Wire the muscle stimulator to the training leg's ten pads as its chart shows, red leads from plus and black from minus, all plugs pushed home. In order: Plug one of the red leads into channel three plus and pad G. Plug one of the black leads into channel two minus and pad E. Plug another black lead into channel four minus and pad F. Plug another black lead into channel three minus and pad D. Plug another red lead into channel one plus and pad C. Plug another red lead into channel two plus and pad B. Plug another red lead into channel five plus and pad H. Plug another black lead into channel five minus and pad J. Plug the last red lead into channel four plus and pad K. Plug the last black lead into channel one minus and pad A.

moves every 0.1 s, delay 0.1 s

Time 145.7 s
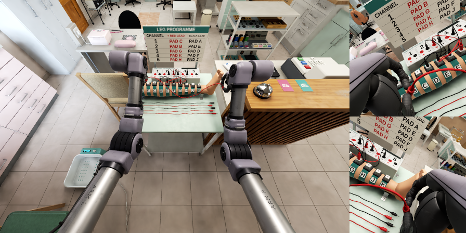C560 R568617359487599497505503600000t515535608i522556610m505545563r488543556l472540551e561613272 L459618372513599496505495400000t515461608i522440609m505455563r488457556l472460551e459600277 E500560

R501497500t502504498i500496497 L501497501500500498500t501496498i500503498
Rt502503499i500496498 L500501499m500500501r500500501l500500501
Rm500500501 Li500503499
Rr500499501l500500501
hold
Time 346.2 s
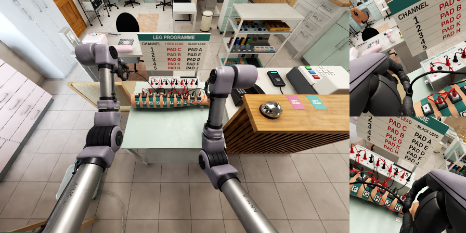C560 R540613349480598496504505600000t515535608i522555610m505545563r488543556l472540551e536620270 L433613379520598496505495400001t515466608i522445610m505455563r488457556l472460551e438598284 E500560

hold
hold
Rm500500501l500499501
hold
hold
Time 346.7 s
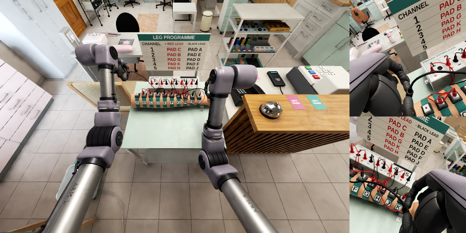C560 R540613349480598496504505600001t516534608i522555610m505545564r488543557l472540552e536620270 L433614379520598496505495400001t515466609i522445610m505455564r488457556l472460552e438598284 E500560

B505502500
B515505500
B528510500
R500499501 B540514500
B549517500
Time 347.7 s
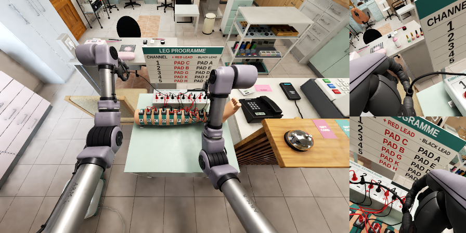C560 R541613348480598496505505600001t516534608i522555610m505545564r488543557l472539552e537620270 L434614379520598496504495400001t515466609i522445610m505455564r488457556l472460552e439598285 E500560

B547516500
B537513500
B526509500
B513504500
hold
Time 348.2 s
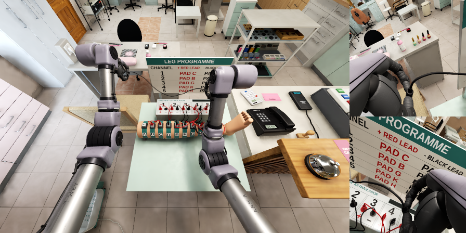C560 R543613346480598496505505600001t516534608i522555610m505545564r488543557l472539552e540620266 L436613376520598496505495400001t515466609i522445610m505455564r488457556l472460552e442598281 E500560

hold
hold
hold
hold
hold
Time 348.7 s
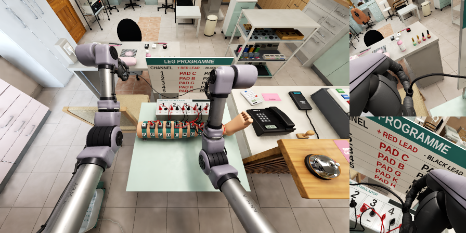C560 R544613345480598496505505600001t516534608i522555610m505545564r488543557l472539552e540620266 L436613375520598496505495400001t515466609i522445610m505455564r488457556l472460552e442598281 E500560

R491504502499498503500t501506498i500495497r500500501 L503502490499503498500t501494498i500505497m500500501r500501501
R481508504499495506500t501509496i499492495 L506505479497506495500t501491496i499508495
R472513505498492508500t501510496i499491495r500500499l500501499 L508509469496509492500t501489495i499510493m500501500
R466516507497491510500m500500499r500500499 L510510463495511490500t502487494i499512492m500500499r500499499
R462517508497490511500t502511495i499489494 L511512458494512488500t503485493i499514491l500500499
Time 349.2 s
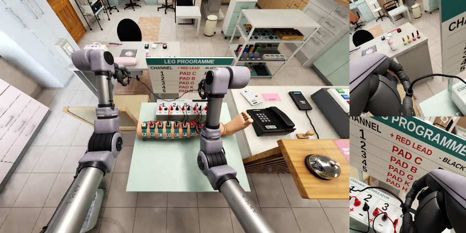C560 R534617346472596491496508600001t515534608i522555610m505545564r488543557l472540552e539620266 L439616365527596490495491401000t514465608i522445610m505456564r488458557l472460552e440605278 E500560

R458519509497489513500t503513494i499487492 L512513453494514487500t504483491i499516489
R457519509497488513500t503515492i499485490 L512513451493515487500t505482490i499517487m500500499
R457520509497488513500t504517491i499484488 L513512453493514487500t505480489i499519486
R456521509497488514500t504519490i499482487 L512511458494513488500
R457522509497489513500t504521488i498481485 L510510465495511490500
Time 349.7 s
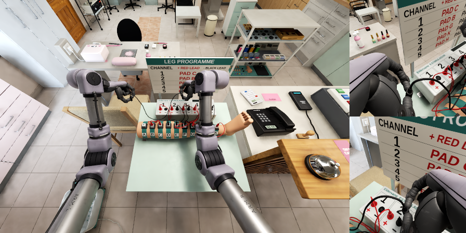C560 R511627350455586477473511596000t515535608i522555610m505545563r488543556l472540551e536618266 L447622341542586473469485406000t514465608i522445610m505455563r488457556l472460551e430621266 E500560

R458524509498490512500m500500499 L507507473495508492500
R458527509498491511500 L505505480496506494500
R466533507499494508500 L503503489498504496500
R476536506500497505500 Lt505482490i499518487r500500499
R484535503 Lt504486493i499514491m500499499l500499500
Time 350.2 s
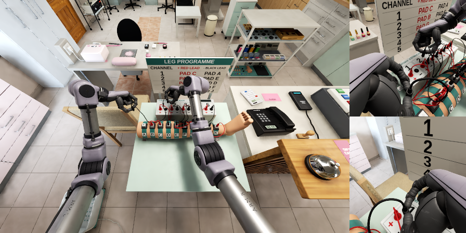C560 R491641354444575465456509589000t514535608i522555610m505545562r488543556l472540551e535613269 L450624329547580463457485411000t514465608i522445610m505455563r488457556l472460551e424627258 E500560

R492528502 Lt503491496i499510494l500499499
R497521501
R500514501
Rt504517491i499483488r500501499l500500499 Lm500501501l500500501
R500502500t503512494i499487492m500501499
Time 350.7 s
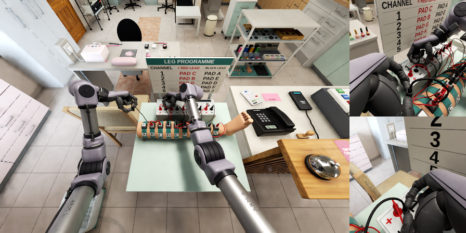C560 R488653355443575465455508589000t514535608i522555610m505545562r488543556l472540551e535612270 L450624329547580463457484411001t515465609i522445610m505454562r488457555l472459550e423627258 E500560

Rt502510495i499489493
hold
Rm500500501
hold
R500501500499500499500
R500501500498500496500
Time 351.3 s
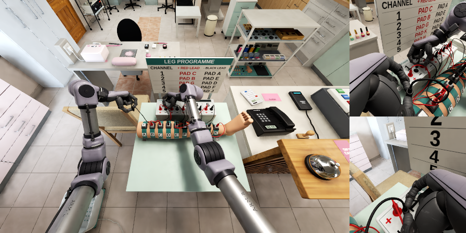C560 R488653355444575465456508589001t514535608i522555610m505546562r488544555l472540550e535612270 L450624329547580463457484411000t515465609i522445610m505455563r488457555l472459551e423627258 E500560

R500502500497500496500
R500503501498500497500
R500505501499500498500
R500505500
R500505500
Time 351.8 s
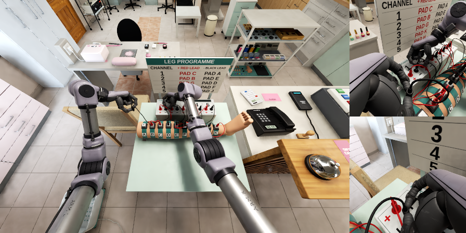C560 R488655355447576462456514589001t514535608i522555610m505546563r488544555l472540550e534609271 L450624329547580463457484411000t515465609i522445610m505455563r488457555l472459551e423627258 E500560

R500505500
R500503500
Rt503511495i499488493
Rt503514494i499486491
Rt503516493i499485490
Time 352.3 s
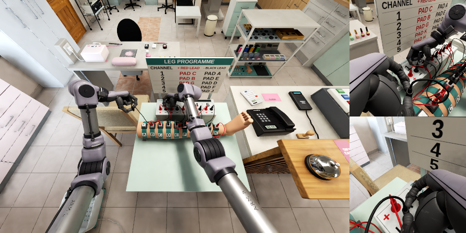C560 R488656355448577462456514589001t514535608i522555610m505546563r488544555l472540550e534608272 L450624329547580463457484411000t515465609i522445610m505455563r488457555l472459551e423627258 E500560

Rt504518491i499483488
R500502499t504520489i498481486
R500504499t504521488i498480485
R500505498
R500506498
R500508497
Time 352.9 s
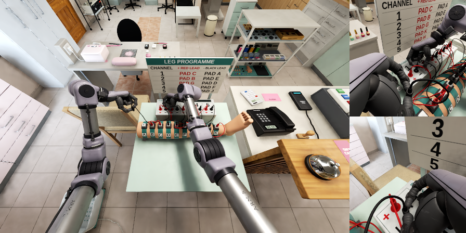C560 R488657355448577463456514589001t514535608i522555610m505546563r488544555l472540550e534609271 L450624329547580463457484411000t515465609i522445610m505455563r488457555l472459551e423627258 E500560

R500508498
R501509497
R501510496
R500511496
R500511496
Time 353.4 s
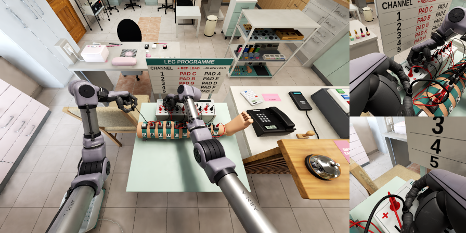C560 R488658355447577463456513589001t514535608i522555610m505546563r488544555l472540550e534609271 L450624330547580463457484411000t515465609i522445610m505455563r488457555l472459551e423627258 E500560

R501511496
hold
hold
hold
R500506496
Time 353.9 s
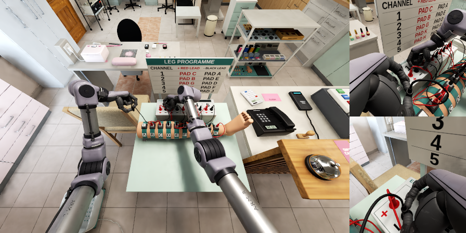C560 R488660355448577463456513589001t514535609i522555610m505546563r488544555l472540550e534609271 L450624330547580463457484411000t515465609i522445610m505455563r488457555l472459551e423627258 E500560

hold
R499507496
R499508496
R500509496 Lt504491496i499510493
R500509495
R500510494
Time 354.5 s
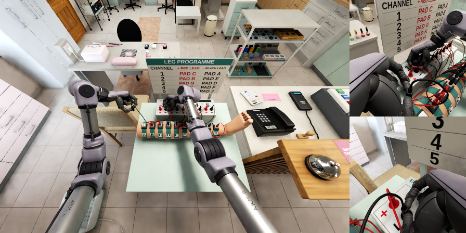C560 R488660355447577463456513589001t514535609i522555610m505546563r488544555l472540550e534609272 L450624330547580463457485411001t515465609i522445610m505455563r488457555l472459551e423627258 E500560

hold
hold
R499509494t504519489i499482487m500499501r500499501l500500501
R499508494t502510495i499492494m500499505r500498504l500499504 L501502500
R499506495t501499499i500504499m500499507r500497508l500499506 L506507506502500498500
R499504495t501495500i501508500m500498509r500499507l501498507 L511513511503500495500
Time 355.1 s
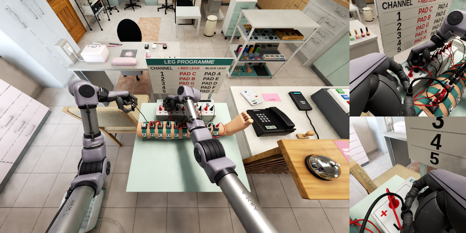C560 R488660355448577463457513589000t514535608i522555609m505545564r488542557l472540552e534609271 L450624330547580463457484411001t516466609i522445610m505455563r488457555l472459551e424627258 E500560

R499502496t501494501i501508501m500499507r500499506l500498506 L516520508504500494500
R499499498499500500500t501494501i501506501r500499504 L518525500505500494500
R500495498t500496501i500501500l500500503 L513524482504499496500t502488494i499512492
R500490499 L506522467502499498500t502490496i499510494
R500482499t499500500l500500499 L502522469
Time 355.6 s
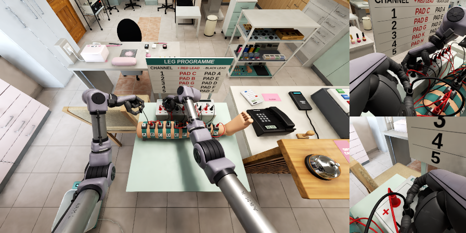C560 R488659354448577462456514589010t516529608i522564610m505543574r489540566l473537560e534610271 L458634330554578468456495411001t516466609i522445610m505455563r488457555l472459551e427633252 E500560

R503474500t500501500l500500499 L501523480t503488494i499512492
R514470497t500502500 L500518492t503489495i499511493
R525469494500500499500 L500513496t502490496i499510494
R534472492 L500507499
R538475491499499498500
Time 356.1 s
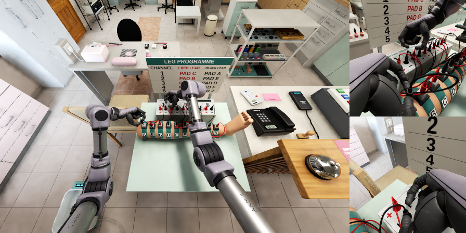C560 R492648352448577463457514589009t515529609i522563609m505543574r489540566l473538560e535614268 L458644321555578469456495410001t516466609i522445610m505455563r488457555l472459551e425640241 E500560

R541477490499499498500
R541477490
R542477490499499498500
R541477490
R538479491
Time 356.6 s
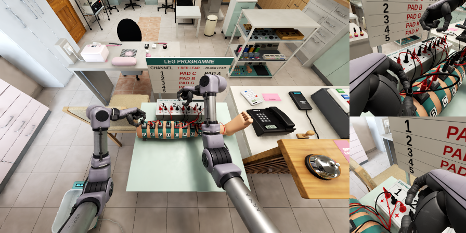C560 R514634347451579462457516589009t516530609i522563609m505543574r489540566l473538560e545619268 L458645321555578469456495410001t516466609i522445610m505455563r488457555l472459551e425641240 E500560

R532483493500500499500
R524487495
R517491496
R509495498499499499500
hold
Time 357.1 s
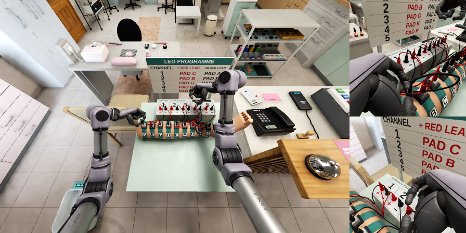C560 R529626343452580463457516589009t516530609i522563609m505543574r489540566l473538560e555620268 L458645321555578469456495410001t516466609i522445610m505455563r488457555l472459551e425641240 E500560

L500500500
hold
hold
hold
R499500499
hold
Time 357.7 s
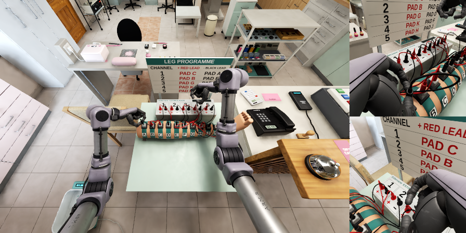C560 R530625343453580462457517588009t516530609i522563609m505543574r489540566l473538560e555619269 L458645321555578469456495410001t516466609i522445610m505455563r488457555l472459551e425641240 E500560

hold
hold
L500501501500500501500
L500501502500500503500
L501502502
L501503501500500502500
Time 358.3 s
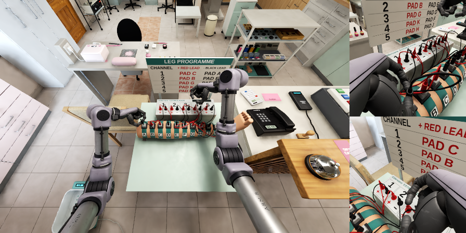C560 R530625343453580462457517588009t516530609i522563609m505543574r489540566l473538560e555619269 L458645321553579469456494410001t516466609i522445610m505455563r488457555l472459551e426641241 E500560

L500505499
L500505500
L499505500
L500504500
hold
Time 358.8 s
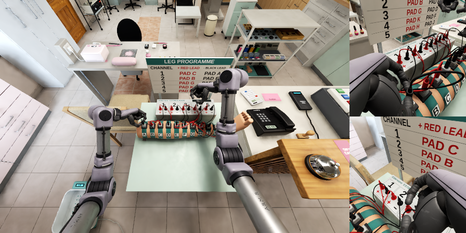C560 R530625343453580462457517588009t516530609i522563609m505543574r489540566l473538560e555619269 L458648321552580469456493410001t516466609i522445610m505455563r488457555l472459551e427641241 E500560

Lt502490495
Lt502488494i499511493
Lt503486493i499513491
Lt503483491i499516489
L500502500t504481489i499517487
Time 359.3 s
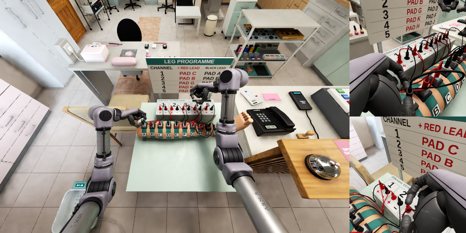C560 R530625343453580462457517588009t516530609i522563609m505543574r489540566l473538560e555619269 L458648321552580469456493410001t516466609i522445610m505455563r488457555l472459551e427641241 E500560

L500504499t504479488i499519486
L500505499
L501506498
L501506498
L500506499
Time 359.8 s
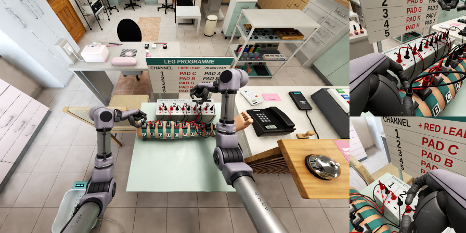C560 R530625343453580462457517588009t516530609i522563609m505543574r489540566l473538560e555619269 L458649321552580469456494410000t515465609i522445610m505455563r488457555l472459551e428642240 E500560

L500508498
L501509498
L501509498
L501509497
hold
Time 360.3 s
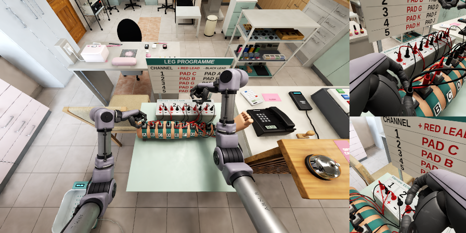C560 R530625343453580462457517589009t516530609i522563609m505543574r489540566l473538560e555619269 L458650321552580469456494410001t516466608i522445609m505455563r488457555l472459551e428642239 E500560

hold
hold
hold
L501506498
L501507498
L501508497
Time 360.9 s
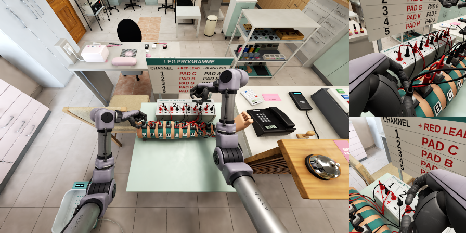C560 R530625343453580462457517589009t516530609i522563609m505543574r489540566l473538560e555619269 L458651321552580469456494410001t516465608i522445610m505455563r488457555l472459551e428642239 E500560

L501509496
hold
hold
L501507496t501489495i499510494
R502500498500501500500 L501505496t500500501i500501500
R508497491500504500500 L501503497t500501500i500500501
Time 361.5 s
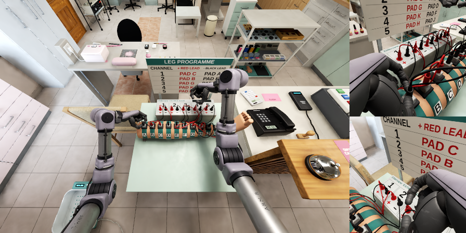C560 R530625343453580462457517589009t516530609i522563609m505543574r489540566l473538560e555619269 L458652321552580469456494410001t516465608i522444609m505455563r488457555l472459551e428642239 E500560

R516494482500507500500 L501501497t500502500i500499500
R524491473500510501500 L501498498t500502500
R529488468500512501500 L501496498t500502500i500500499
R535486463500514501500 L501492499t500504500i500497499
R536486462500515500500 L500487499t500503500
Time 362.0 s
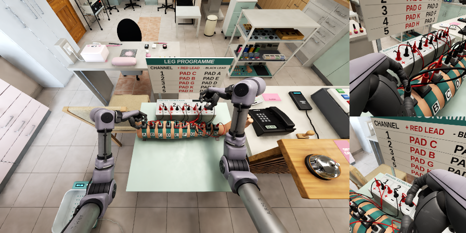C560 R540620331447580471472516595009t516530609i522563609m505543574r489540566l473538560e563628261 L458651320552579469456493410004t516468608i522441610m505455563r488457555l472459551e428642239 E500560

R533487464500514500500 L499478500t500501500i500497499
R528488469500512501500 L498470500499499500500i500497500m500501503r500501503l500501502
R521491477500509501500 L495462497498493501500m500501506r500501505l501502505
R515493484500506501500 L491456493497487501500m500500506r500501505l501503505
R507497491 L487455490496484502500t500501500m500500506r500501505l501502505
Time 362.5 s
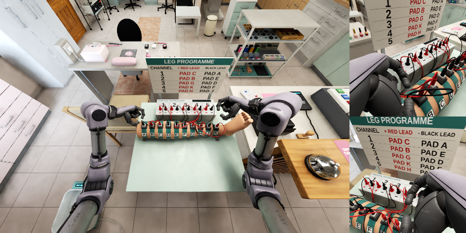C560 R554614317442580484493515599009t516530609i522563609m505543574r489540566l473538560e586635247 L457638320553579470460492409008t516470608i522437609m505456566r488458558l472460553e425640242 E500560

L487459490496483502500m500500506r500501505l500501504
R500500500499500500500 L489464491496485501500r500501505
L490469492497487501500r500501503
L493477494497490501500
L495484495498493500500
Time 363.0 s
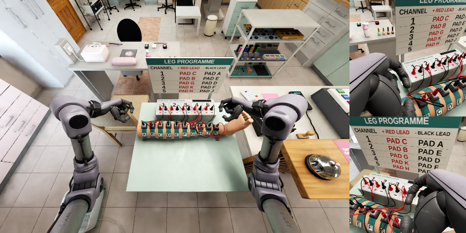C560 R556613314441580485495516599009t516530609i522563609m505543574r489540566l473538560e591634244 L451616315558580482490485402009t516470608i522437609m505456574r489460566l473462559e416635244 E500560

L498491498499497500500
L499497500
hold
hold
hold
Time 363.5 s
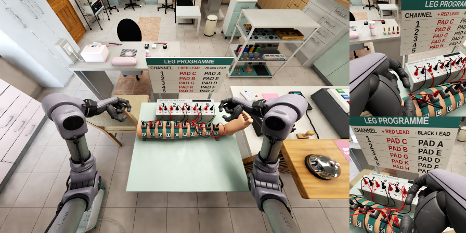C560 R556613314441580485495516599009t516530609i522563609m505543574r489540566l473538560e591634244 L450613314558580483494484402009t516470608i522437609m505456574r489460566l473462559e414634245 E500560

hold
hold
hold
hold
hold
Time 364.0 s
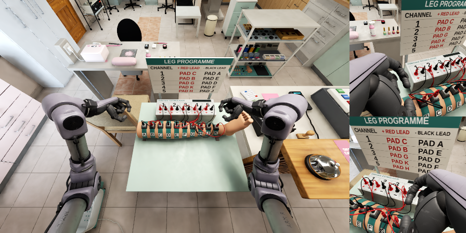C560 R556613314441580485495516599009t516530609i522563609m505543574r489540566l473538560e591634244 L450613314558580483494484402009t516470608i522437609m505456574r489460566l473462559e414634245 E500560

done
